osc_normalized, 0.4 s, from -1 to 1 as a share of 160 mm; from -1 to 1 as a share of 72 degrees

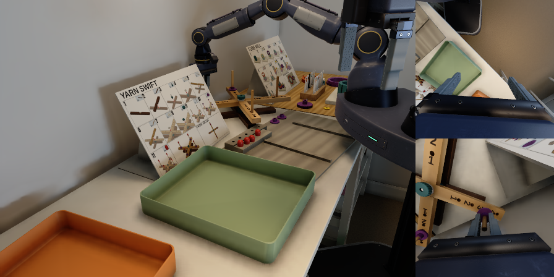R 562 -540 132, 0 0 -100, 88 47 0, 17. L 419 324 405, 0 0 -100, 0 100 0, 110. Base. Camera 749 803 540, -13 -90 -42, -99 16 -3

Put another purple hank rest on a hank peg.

[0.001, 0.004, -0.180, -0.002, -0.001, 0.000, 0.99, 0.000, 0.000, 0.000, 0.000, 0.000, 0.000, -1.00, 0.000, 0.000, 0.000]
